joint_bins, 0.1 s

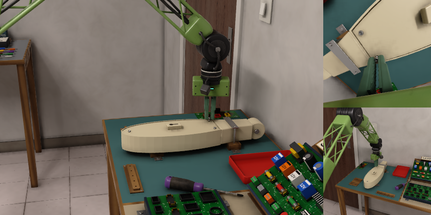R joints 0 49 84 0 47 -76, 980 -4 874, 0 0 -100, -97 24 0, 8. Torso joints 594. Base. Camera 583 -1248 1414, 18 92 -36, 98 -19 0

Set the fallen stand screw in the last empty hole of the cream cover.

128 128 128 128 128 128 13 128 128 128 128
